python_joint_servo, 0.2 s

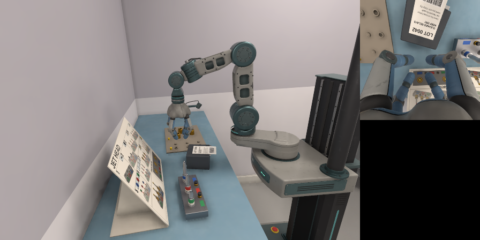R joints 27 -19 -3 119 -1 64 -56, 501 -108 166, 0 1 -100, 65 76 1, 42, tips 0 -31 157, 31 0 158, 0 30 157, -30 0 157. Torso joints 593. Base. Camera 521 764 568, -2 -94 -35, -100 5 -6
arm.servo_j([0.464, -0.332, -0.058, 2.075, -0.026, 1.123, -0.971])
arm.gripper.move(0.042)
arm.move_thumb(0.000, -0.031, 0.157)
arm.move_index(0.031, 0.000, 0.158)
arm.move_middle(0.000, 0.030, 0.157)
arm.move_ring(-0.030, 0.000, 0.157)
torso.move(0.593)
base.move(0.000, 0.000, 0.000)

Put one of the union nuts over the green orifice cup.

arm.servo_j([0.560, -0.299, 0.003, 2.008, -0.016, 1.128, -1.107])
arm.move_thumb(0.000, -0.032, 0.157)
arm.move_index(0.032, 0.000, 0.158)
